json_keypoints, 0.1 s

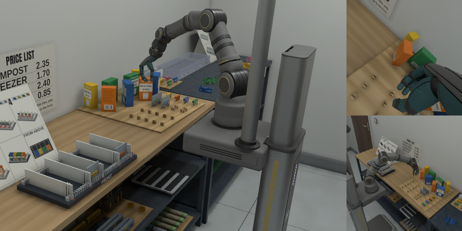R 526 -164 191, -25 8 -97, 97 -2 -25, 16, tips 11 23 104, 18 52 105, 4 52 105. Base. Camera -397 1492 757, 40 -84 -36, -89 -45 6
{"arm": {"points": [555.0, -173.9, 306.7, 508.2, -163.9, 195.2, 543.0, -164.6, 186.3], "thumb": [10.8, 23.4, 104.4], "index": [18.1, 51.7, 104.9], "middle": [3.5, 52.1, 105.2]}, "base": [0.0, 0.0, 0.000]}

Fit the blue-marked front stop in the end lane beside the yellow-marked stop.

{"arm": {"points": [536.5, -250.5, 274.8, 503.5, -243.0, 158.3, 539.0, -243.9, 153.6], "thumb": [10.6, 23.5, 104.0], "middle": [2.7, 52.9, 105.3]}, "base": [0.0, -0.1, 0.000]}
